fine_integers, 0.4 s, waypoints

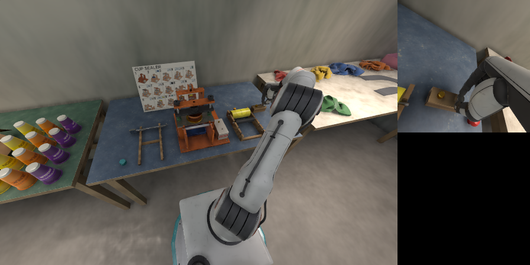R 640 -514 74, 4 -1 -100, 96 -27 4, 6, tips 21 46 177, 22 85 178, 9 62 96, -14 58 85, -30 58 77. Base. Head -15 50. Camera 16 134 658, 62 -16 -77, -26 -97 0
64011,-51383,7437,24840,18784,380,644,2124,4557,17664,2214,8493,17835,940,6167,9596,-1381,5773,8527,-3003,5769,7713,0,0,0,-2611,8739

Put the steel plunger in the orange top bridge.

63965,-51106,11245,24992,18731,283,0,2226,5867,17264,2416,7178,17457,945,6180,9043,-1376,5890,7993,-3039,5909,7301,12,-8,-1,-2594,8730
